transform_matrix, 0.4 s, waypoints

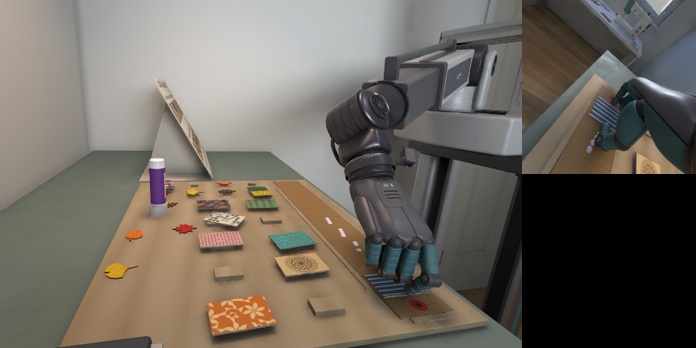R 613 413 871, 0 2 -100, 15 99 2, 18, tips 17 21 105, 17 75 105, 7 33 76, -8 29 70, -17 31 61. Base. Camera 908 666 1100, -36 -90 -26, -93 36 5
matrix: -0.989 0.147 -0.004 0.613 0.147 0.989 0.017 0.413 0.006 0.016 -1.000 0.871; gripper: 0.018; thumb: 0.017 0.021 0.105; index: 0.017 0.075 0.105; middle: 0.007 0.033 0.076; ring: -0.008 0.029 0.070; little: -0.017 0.031 0.061
base: 0.000 0.000 0.000

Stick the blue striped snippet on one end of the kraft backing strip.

gripper: 0.028; thumb: 0.016 0.015 0.107; index: 0.016 0.080 0.107; middle: 0.007 0.036 0.085; ring: -0.008 0.031 0.075; little: -0.017 0.031 0.067
